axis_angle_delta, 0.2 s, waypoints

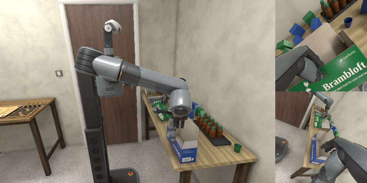R 346 -477 1142, -1 0 -100, 42 91 0, 96, tips 16 -12 122, 29 106 124, 6 107 125, -18 107 121. L 502 211 983, -40 1 -92, -91 3 40, 0, tips 16 -37 124, 24 -52 124, 6 -53 124, -13 -54 121. Base. Camera 122 -1011 1535, 11 94 -32, 99 -12 -3

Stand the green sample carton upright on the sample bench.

right position: 0.1 0.0 0.0; thumb: 0.0 0.0 0.0; index: 0.0 0.0 0.0; middle: 0.0 0.0 0.0; ring: 0.0 0.0 0.0
left position: -0.8 -0.1 0.1; rotation: -0.07 -0.99 -0.09 10.0; thumb: 0.3 -1.7 -0.6; index: -0.1 0.9 -0.4; middle: 0.0 0.2 -0.1; ring: 0.0 0.3 -0.1
base: 0.0 0.0 0.0
